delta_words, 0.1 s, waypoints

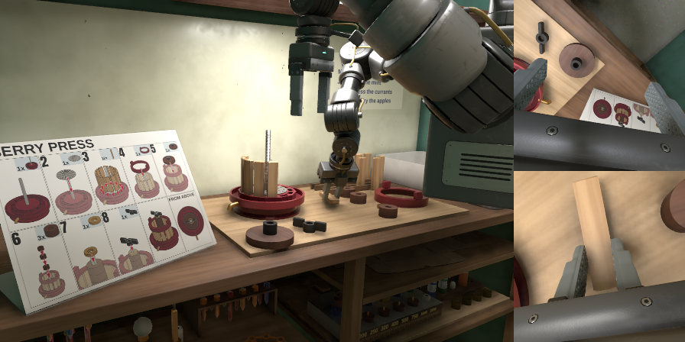R 237 325 1215, -7 88 47, 99 0 15, 27. L 107 37 813, 0 100 0, -54 0 -84, 110. Base. Camera 1169, 0 20 98, 100 -2 0

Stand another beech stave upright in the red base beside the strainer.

R right 4 up 10 tipnear 5 cw 1 close 26 L right 0 B500500500
